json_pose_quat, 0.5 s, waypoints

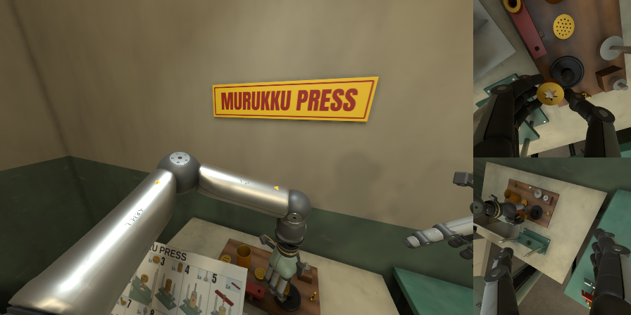R 515 -254 1145, 15 38 -91, 42 -86 -29, 126, tips 0 -75 145, 23 74 147, 0 74 147, -23 74 147. L 513 30 877, 1 0 -100, 87 -50 1, 40, tips 0 27 144, 23 -21 145, 0 -31 147, -23 -23 145. Base. Head 22 19. Camera 141 34 1416, 88 36 -32, 38 -93 0
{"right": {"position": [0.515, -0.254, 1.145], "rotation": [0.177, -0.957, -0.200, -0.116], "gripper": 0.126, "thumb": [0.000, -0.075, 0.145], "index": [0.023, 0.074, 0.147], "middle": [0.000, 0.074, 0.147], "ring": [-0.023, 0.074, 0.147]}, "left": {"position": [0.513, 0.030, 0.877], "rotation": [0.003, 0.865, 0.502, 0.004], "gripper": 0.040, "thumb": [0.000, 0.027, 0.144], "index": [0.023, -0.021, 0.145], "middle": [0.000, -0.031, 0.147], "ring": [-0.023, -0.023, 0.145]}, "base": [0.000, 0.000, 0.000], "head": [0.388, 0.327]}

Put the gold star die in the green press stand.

{"right": {"rotation": [0.176, -0.957, -0.200, -0.117]}, "left": {"position": [0.406, -0.031, 0.872], "rotation": [0.002, 0.865, 0.501, 0.001], "gripper": 0.025, "thumb": [0.000, 0.019, 0.141], "index": [0.023, -0.022, 0.145], "middle": [0.000, -0.019, 0.145], "ring": [-0.023, -0.022, 0.145]}}
